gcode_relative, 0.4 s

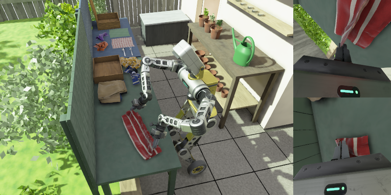R 523 -116 879, 58 -31 -76, -81 -9 -58, 2. L 473 295 880, 49 44 -75, -81 -10 -58, 2. Base. Camera 769 1112 2112, -22 -71 -66, -95 32 -3

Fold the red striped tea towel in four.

T1 G91 G1 X-17.0 Y-2.1 Z-25.0 A0.4 B-3.3 C0.0 S0.0
T2 G91 G1 X-15.7 Y-2.1 Z-25.5 A0.7 B-3.0 C0.0 S0.1
